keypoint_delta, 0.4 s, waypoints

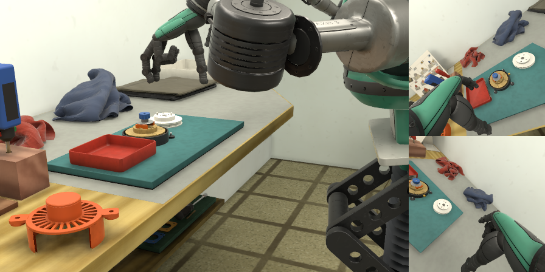R 63 131 1313, 0 100 0, -97 0 24, 72, tips 15 -12 123, 16 105 124, 6 44 74, -10 40 67, -22 39 60. L -56 160 952, 0 100 0, 95 0 -31, 90, tips 15 7 124, 24 -96 126, 6 -101 125, -10 -40 67, -22 -39 60. Base. Camera 339, 0 28 96, 100 2 0

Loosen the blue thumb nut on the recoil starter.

R500500500495500501504500499t500500500i500500500m500500500r500501501l501500501 L485505517455501492545500509t500479500i500518499m500519500r500501501l500500500 B500500500
